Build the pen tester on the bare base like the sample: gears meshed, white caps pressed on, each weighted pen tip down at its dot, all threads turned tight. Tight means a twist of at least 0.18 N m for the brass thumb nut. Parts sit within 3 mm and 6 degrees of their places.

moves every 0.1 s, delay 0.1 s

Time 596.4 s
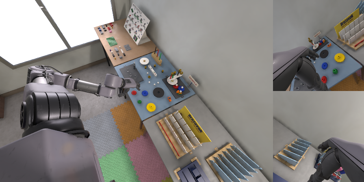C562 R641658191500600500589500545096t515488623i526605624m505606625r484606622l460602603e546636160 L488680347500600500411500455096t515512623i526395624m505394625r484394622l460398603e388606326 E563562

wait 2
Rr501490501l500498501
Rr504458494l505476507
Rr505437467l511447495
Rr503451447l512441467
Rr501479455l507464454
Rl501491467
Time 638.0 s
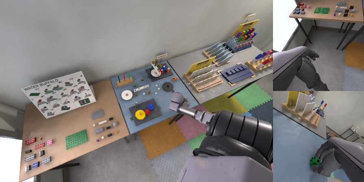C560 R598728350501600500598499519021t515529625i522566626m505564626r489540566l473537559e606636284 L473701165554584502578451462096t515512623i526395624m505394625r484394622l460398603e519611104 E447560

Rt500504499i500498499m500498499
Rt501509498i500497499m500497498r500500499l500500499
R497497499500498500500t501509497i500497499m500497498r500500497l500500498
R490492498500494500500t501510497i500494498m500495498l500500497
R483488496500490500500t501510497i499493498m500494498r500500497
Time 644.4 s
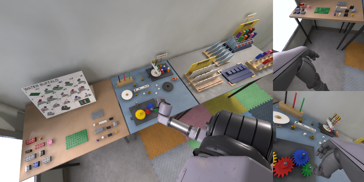C560 R546714347497600499508501600037t514521625i523573626m505573626r489540564l473538557e603641271 L473701165554584503578451462096t515512623i526395624m505394625r484394622l460398603e519611104 E447560

R516477549500498503500
R516476551501498503500r500500501
R516476551501499502500
R516476550501499502500
R516476551501499503500
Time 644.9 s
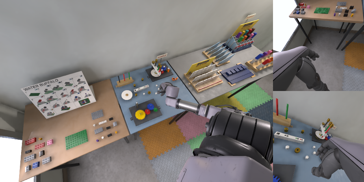C560 R554702372492600499505501600038t514521625i523573626m505573626r489540566l473538559e613624297 L473701165554584503578451462096t515512623i526395624m505394625r484394622l460398603e519611103 E447560

R517477550501499503500
R518477549500499502500
R520477549500498502500
R523477549501498502500
R526478547501499503500
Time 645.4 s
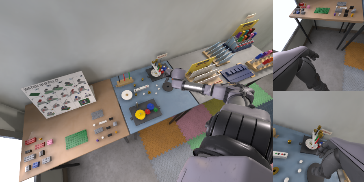C560 R563690398488599499502501600038t514521625i523573626m505573626r489540566l473538559e613608314 L473701165554584503578451462096t515512623i526395624m505394625r484394622l460398603e519611103 E447560

R531479544501499503500
R536480541501499502500
R544483533501499502500
R547487523500499502500
R547492514500499502500
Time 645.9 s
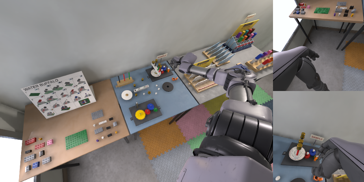C560 R581681418483598500500500600038t514521625i523573626m505573626r489540566l473538559e611597322 L473701165554584503578451462096t515512623i526395624m505394625r484394622l460398603e519611103 E447560

R539497507500499502500
R524500502
R509500500
hold
hold
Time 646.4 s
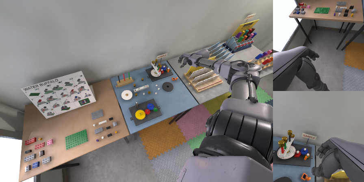C560 R594679421480598500499500600038t514521625i523573626m505573626r489540566l473538559e611593324 L473701165554584502578451462096t515512623i526395624m505394625r484394622l460398603e519611103 E447560

hold
R500504500e501503500 L500503500e500504500
R500509500e501508500 L500509500e500509500
R500516500e501515500 L500516500e500516500
R500521500e500522499 L500521500e500521501
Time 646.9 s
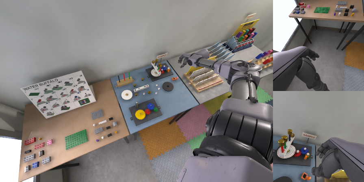C560 R597679416481598500499500600038t514521625i523573626m505573626r489540566l473538559e613594320 L473701162554584502578451461096t515512623i526395624m505394625r484394622l460398603e519613100 E447560

R500527500e499531498 L500527500e502526503
R500528500e498532497 L500528500e503527504
R500524500e499527499 L500524500e501524502
R500521500e501520500 L500520500e500520499
R500522500e501522500 L500521500e500522500
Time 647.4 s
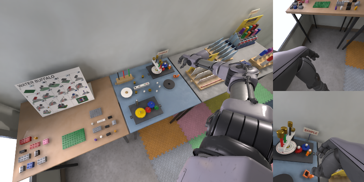C560 R594686423481598500499500600038t514521625i523573626m505573626r489540566l473538559e610602326 L472708168554584502578451462096t515512623i526395624m505394625r484394622l460398603e519619107 E447560

R500523500e500523500 L500522500e500523500
R500522500e500522500 L500522500e500522500
R500521500e500521500 L500522500e500522500
R500521500e500521500 L500521500e500521500
R500521501e501521500 L500520500e500521499
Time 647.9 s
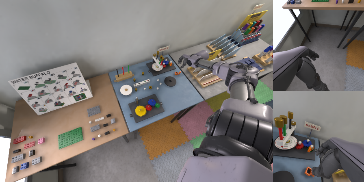C560 R592683420481598500499500600038t514521625i523573626m505573626r489540566l473538559e607599323 L469705165554584502578451461096t515512623i526395624m505394625r484394622l460398603e515616105 E447560

R500522500e501521500 L500521500e500522499
R500522500e501522500 L500522500e500523500
R500522500e501522500 L500522500e500522500
R500518500e502516501 L500519500e498519498
R500512500e503508502 L500513500e497514496
